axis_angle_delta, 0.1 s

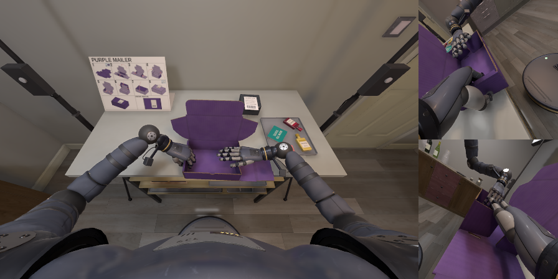R 404 -118 308, -9 55 -83, 8 84 54, 29, tips 54 104 74, 27 143 97, 4 154 102, -18 145 97, -40 121 88. L 398 114 321, -10 -2 -99, 3 100 -2, 4, tips 16 -46 119, 21 -64 124, 4 -65 124, -13 -66 121, -27 -71 109. Base. Head 0 54. Camera 122 0 920, 58 0 -81, 0 -100 0

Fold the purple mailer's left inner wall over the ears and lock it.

right position: 0.0 0.0 -0.1; rotation: 0.16 0.98 -0.14 0.1; gripper: 2.9; thumb: 0.0 0.0 -0.1; index: 0.0 0.0 0.0; middle: 0.0 0.0 0.0; ring: 0.0 0.0 0.0; little: 0.0 0.2 -0.5
left position: 0.0 0.3 -0.2; rotation: -1.00 0.00 0.00 4.5; gripper: 0.0; thumb: 0.2 -1.8 -0.9; index: -0.1 1.9 -0.7; middle: 0.0 1.0 -0.3; ring: 0.1 0.4 -0.1; little: 0.0 0.2 0.0
head: -0.1 0.0
